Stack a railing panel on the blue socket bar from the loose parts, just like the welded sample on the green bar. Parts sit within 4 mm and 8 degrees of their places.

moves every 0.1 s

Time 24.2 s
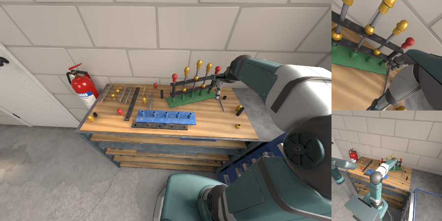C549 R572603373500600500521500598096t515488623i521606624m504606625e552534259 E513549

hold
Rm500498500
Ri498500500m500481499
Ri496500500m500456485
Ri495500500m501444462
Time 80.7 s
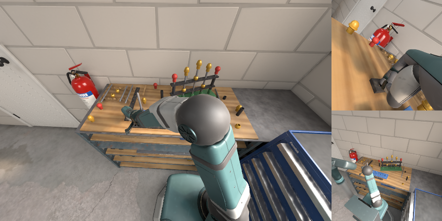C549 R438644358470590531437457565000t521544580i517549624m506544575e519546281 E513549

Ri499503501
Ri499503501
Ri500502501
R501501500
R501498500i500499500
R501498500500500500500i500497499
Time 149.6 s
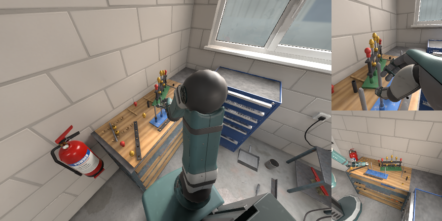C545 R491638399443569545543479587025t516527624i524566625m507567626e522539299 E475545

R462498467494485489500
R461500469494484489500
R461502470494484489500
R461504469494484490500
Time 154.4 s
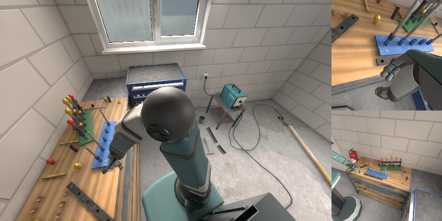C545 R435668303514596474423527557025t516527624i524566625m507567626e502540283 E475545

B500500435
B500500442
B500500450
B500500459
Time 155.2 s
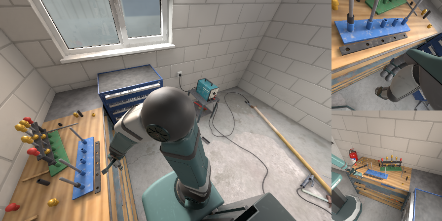C545 R435668303514596474422527557025t516527624i524566625m507567626e502540284 E475545

B505500499
R500500500500500500500 B512500501
B521500501
B529500500
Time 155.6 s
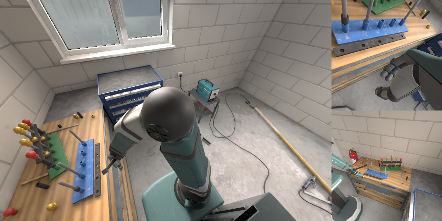C545 R435668303514596474422527557025t516527624i524566625m507567626e503540283 E475545

B536500500
B543500500
B550500500
B556500500
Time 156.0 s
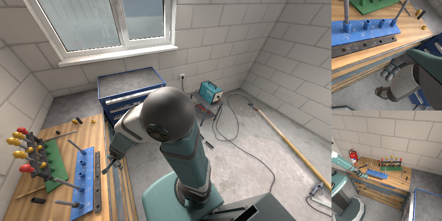C545 R435668303514596474422527557025t516527624i524566625m507567626e503540281 E475545

B560500500
B564500500
B568500500
B571500500
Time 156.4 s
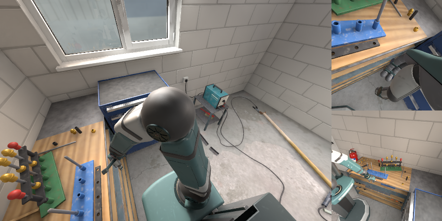C545 R435668303514596474422527557025t516527624i524566625m507567626e502540284 E475545

B573500500
B574500500
B574500500
B573500500
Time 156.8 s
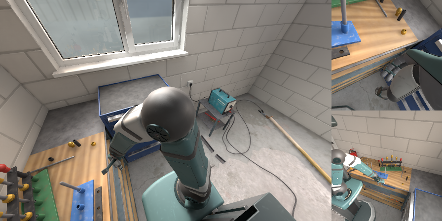C545 R435668303514596474422527557025t516527624i524566625m507567626e504540280 E475545

B571500500
B568500500
B565500500
B561500500
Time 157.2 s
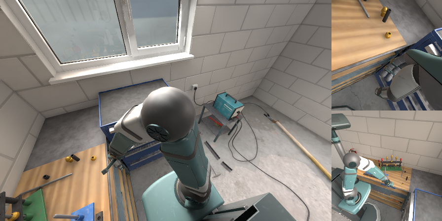C545 R435668303514596474422527557025t516527624i524566625m507567626e502540284 E475545

B555500500
B549500500
B543500500
B536500500
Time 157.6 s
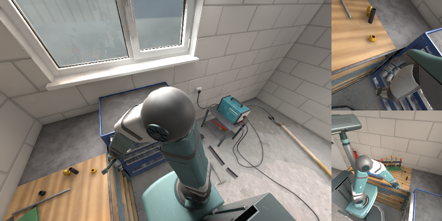C545 R435668303514595474422527557025t516527624i524566625m507567626e503540282 E475545

B528500500
B521500500
B512500500
hold
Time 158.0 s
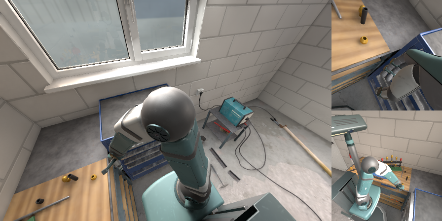C545 R435668303514595474422527557025t516527624i524566625m507567626e502540283 E475545

hold
hold
hold
hold
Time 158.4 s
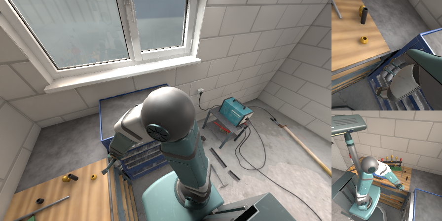C545 R435668303514596474422527557025t516527624i524566625m507567626e502540284 E475545

hold
hold
E506500
E522502
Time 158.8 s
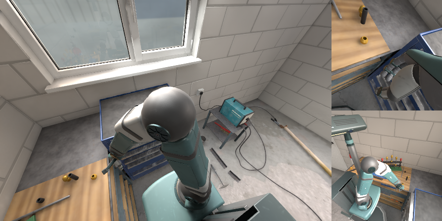C545 R436668304514596474423527558025t516527624i524566625m507567626e503540284 E475545

E546504
E573507
E600510
E624513
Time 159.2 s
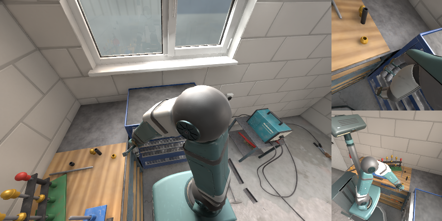C546 R456667318507596471439527575025t516527624i524566625m507567626e516539282 E490546

E645515
E661517
E672518
E678518
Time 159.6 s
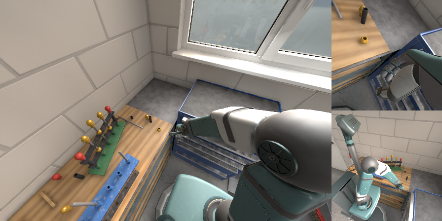C551 R529665325486596474506527596025t516527624i524566625m507567626e549537258 E532551

E677518
E672518
E661517
E646515
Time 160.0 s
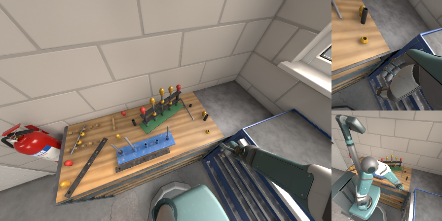C555 R586664284472596490568527568025t516527624i524566625m507567626e556536221 E574555

E625513
E601510
E573507
E544504
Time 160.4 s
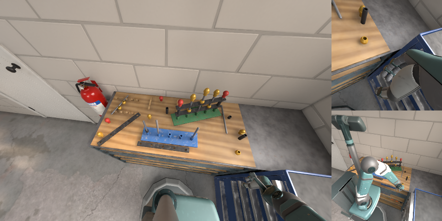C557 R600663245471596502590527534025t516527624i524566625m507567626e547535200 E598557

hold
hold
hold
hold
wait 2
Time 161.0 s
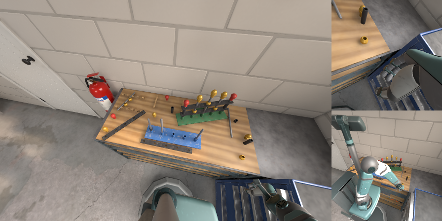C557 R601663240471596504592527529025t516527624i524566625m507567626e546535198 E601558

R503499510501499499500t499496500i500504500m500504500
R506499522502498499500t499494500i500506500m500506500
R510499537504498498500
R512499548505498497500t500497500
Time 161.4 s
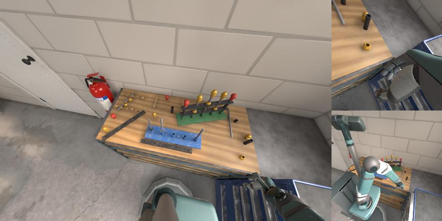C557 R603663249472596506592525532034t515522625i524571625m507572626e548536201 E601558

R513498553506498497500
R513498555507498497500
R513498556507499497500
R514498556507500497500
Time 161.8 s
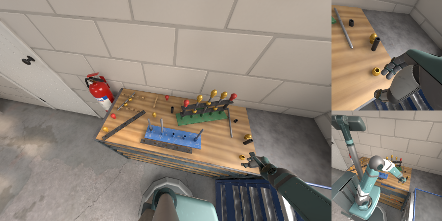C557 R609662272475596513591518536036t515521625i524572625m507573626e553541211 E601558

R514499556508500498500
R514500556508500498500
R514502555508500497500
R515503555508500497500
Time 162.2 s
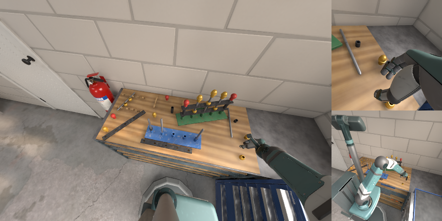C557 R615662295478595523592512538036t515521625i524572625m507573626e559549222 E601558

R516505555507500498500
R517507554506499498500
R518510553506499497500
R518511553507499497500
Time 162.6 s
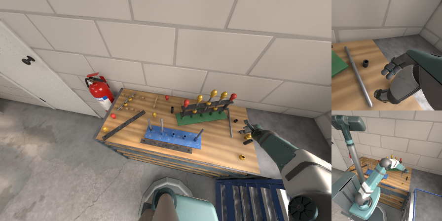C557 R621665315480593529591507540036t515521625i524572625m507573626e564561233 E601558

R518512551506500498500
R517512548506500498500
R514512539505500498500
R510512528504500498500
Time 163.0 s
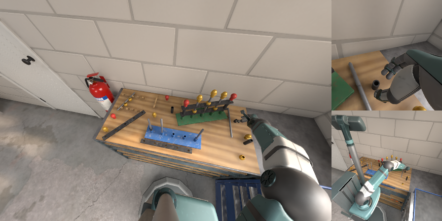C557 R629670338482591536591502541036t515521625i524572625m507573626e568577243 E601558

R506513515
R503514506
R501509501
hold
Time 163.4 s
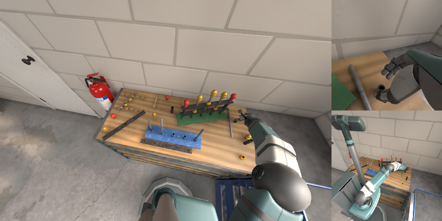C557 R630675342482591538591500541036t515521625i524572625m507573626e570584246 E601558

hold
hold
hold
R501510499
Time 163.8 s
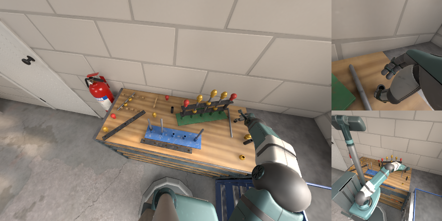C557 R630675342483591538591500541036t515521625i524572625m507573626e570583246 E601558

R502520499t500506500i500495500m500494500
R502523500
R501517500t500506500i500495500m500494500
R500510499t500505500i500494500m500494500
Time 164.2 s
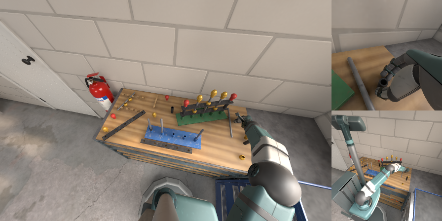C557 R631683342483591538591500541026t515527625i524568626m507567626e571589248 E601558

Rt500505500i500495500m500494500
Rt500505500i500494500m500494500
Rt500505500i500494500m500494500
Rt500500499i500494500m500499500
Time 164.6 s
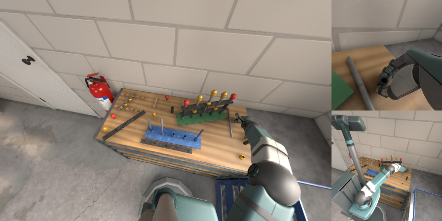C557 R631684342483591538591500541016t515530625i524561626m507561626e571589248 E601558

Rt500502499i500499499m499498499
Rt501508498i499498499m499496498
Rt501513497i499497498m499494497
R500498500t501512497
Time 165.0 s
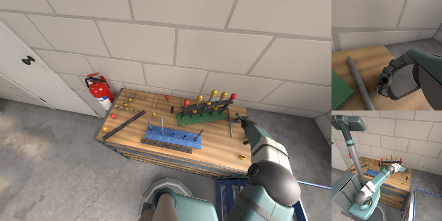C557 R631684342483591538591500541014t515532624i524560625m506561626e571589248 E601558

R500490500i499495499
R499480499
R495474497
R489473495500499500500i499495498
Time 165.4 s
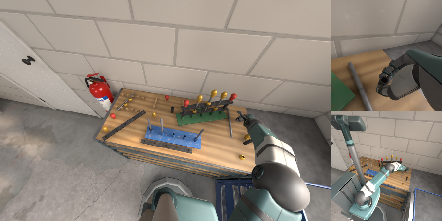C557 R630678341483591538591500541014t515532624i524560626m506561625e570584246 E601558

R478471491500498500500m500494498
R467470485500497500500t500511497i499495498
R460469482500497500500t500512496i499494498
R457470481500496500500t501513496m500493497
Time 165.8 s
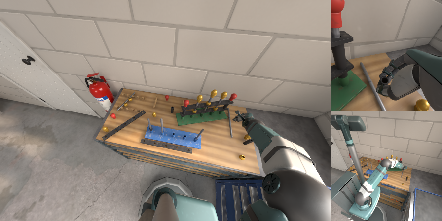C557 R618665336482590539590499544014t515532624i523560625m506561626e563568241 E601558

R456471482500496500500
R456471482499495500500t501513496
R456471481499495501500
R455471482500495501500
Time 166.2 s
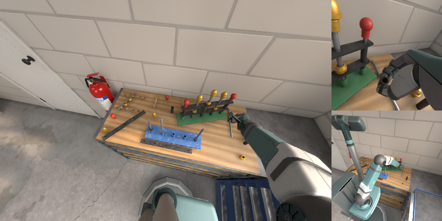C557 R601653328480591537587499550013t515532624i523560625m507561626e552552231 E601558

R455471482500495501500
R455471482499494500500
R455472481499494500500
R454473481500494501500
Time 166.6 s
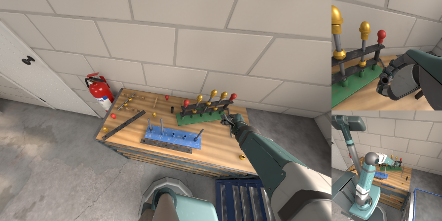C557 R581640318477590536582498557013t515532624i523560625m507561626e541541219 E601558

R452474481500494501500
R452476481499493500500
R453479481499492500500
R455483481499492500500
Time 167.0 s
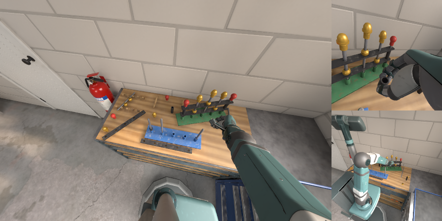C557 R562630309474591533576498565013t515532624i523560625m507561626e532534205 E601558

R461489484499493501500
R469494488499495501500
R481502494500497501500
R490508498500498500500
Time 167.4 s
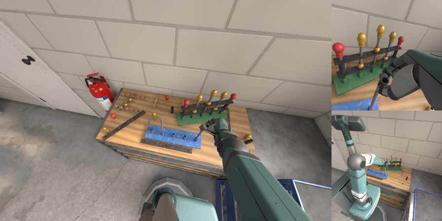C557 R552629305471591531572499570013t515532624i523560625m507561626e527532197 E601558

R496507500
hold
hold
hold
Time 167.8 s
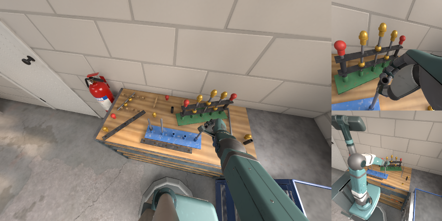C557 R551631305471591531571499570013t515532624i523560625m507561626e528532198 E601558

R499502501500498499500
R498503501499496497500
R498503500499495496500
R499502500500496496500
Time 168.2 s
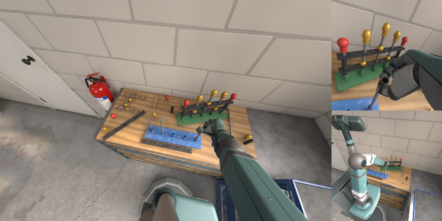C557 R551632305473592529568497573013t515532624i523560625m507561626e528532199 E601558

R499505500500497497500
R499508500500498498500
R499510501
R499512500
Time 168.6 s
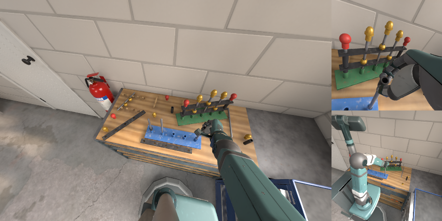C557 R550635305475593528565495575013t515532624i523560625m507561626e528533201 E601558

R500521500
R500530500
R500538500
R500541500
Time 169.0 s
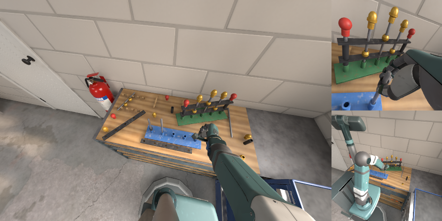C557 R550649305475593528565495575013t515532624i523560625m507561626e531535209 E601558

R500543499
R500543499
R500538499
R500531500
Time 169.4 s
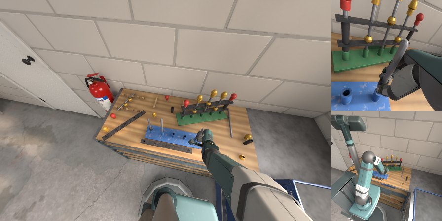C557 R550666305475593528565495575013t515532624i523560625m507561626e535542223 E601558

R500522500
R500514499
R500506499
Rt500509498i500496499m500494498
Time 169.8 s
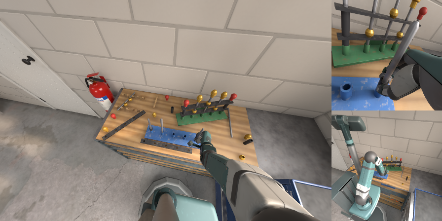C557 R550671305475593528565494575013t515532624i523560625m507561626e536546229 E601558

Ri500495499
R500501500
Rt500507498i499497499m499495498
R500501500t500502499i499499499m500498499
Rt500499500i500502500m500501500
Rt500497500i500504500m500504500
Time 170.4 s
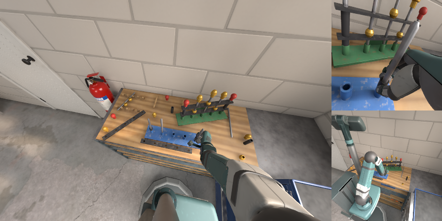C557 R550671305475593528566495575015t515531624i524561625m507561626e536546229 E601558

Rt500495500i500505500m500505500
Rt500490500i500509500m500511499
Rt500493500m500508499
Rt500496500m500505500
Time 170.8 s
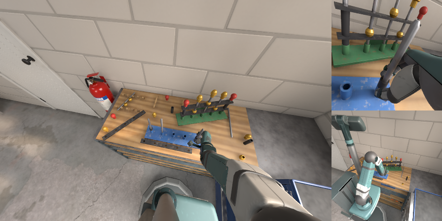C557 R550671305475593528566495575032t515523624i524569625m507571625e536546229 E601558

hold
Rt500501500m500499500
R501499499
R506495494500501500500
R512489488500503500500
